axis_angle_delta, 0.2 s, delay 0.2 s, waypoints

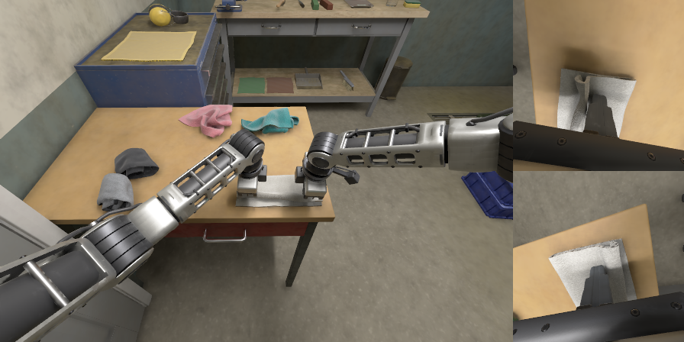R 507 -145 819, 22 -1 -98, -97 7 -22, 0. L 516 17 819, 22 -2 -97, 97 -7 22, 0. Base. Head 0 49. Camera 117 0 1349, 66 0 -75, 0 -100 0

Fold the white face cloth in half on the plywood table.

right position: -1.3 -0.6 1.5; rotation: -0.31 0.95 -0.06 0.8; gripper: 3.3
left position: -1.3 1.2 1.6; rotation: 0.23 0.97 0.09 0.9; gripper: 2.7
base: 0.0 0.0 0.0
head: -0.2 0.1
